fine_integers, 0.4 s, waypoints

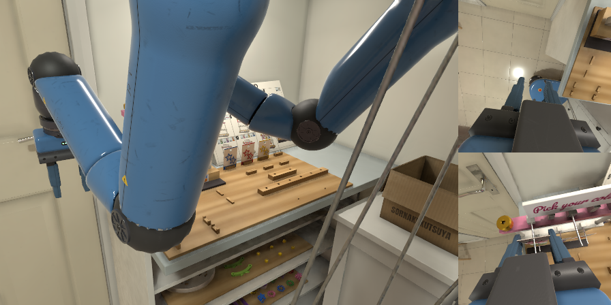R 651 57 260, 67 0 -74, -1 -100 0, 55. L 507 289 179, 12 2 -99, 0 -100 -2, 42. Base. Camera -127 353 483, 76 -53 -37, -57 -82 2
65113,5695,25982,-29323,110,-11241,5540,50706,28930,17904,-31169,72,-1818,4189,0,0,0

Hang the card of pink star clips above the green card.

65126,5695,26052,-29325,113,-11237,7040,50696,28916,17913,-31167,73,-1819,4189,-2,-11,-2
